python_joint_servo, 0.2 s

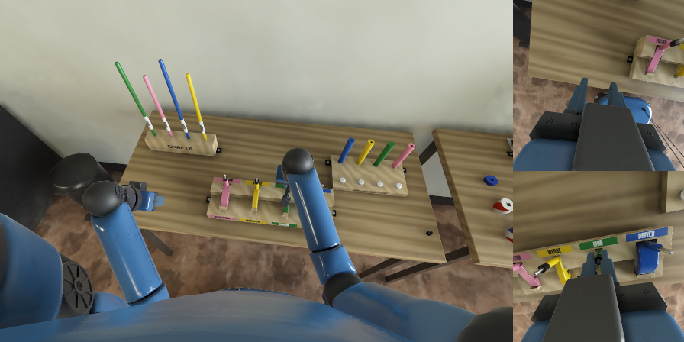R joints -23 10 98 -6 -94 22, 518 -55 120, 26 0 -97, 0 -100 0, 13. L joints 33 -13 134 13 -99 -28, 378 349 189, 41 0 -91, 0 -100 0, 40. Torso joints 641. Base. Camera 98 8 872, 52 6 -85, 11 -99 0
right.servo_j([-0.398, 0.174, 1.706, -0.099, -1.639, 0.383])
right.gripper.move(0.013)
left.servo_j([0.573, -0.231, 2.334, 0.225, -1.736, -0.492])
left.gripper.move(0.040)
torso.move(0.641)
base.move(0.000, 0.000, 0.000)

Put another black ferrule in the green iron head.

right.servo_j([-0.398, 0.171, 1.706, -0.099, -1.635, 0.384])
right.gripper.move(0.032)
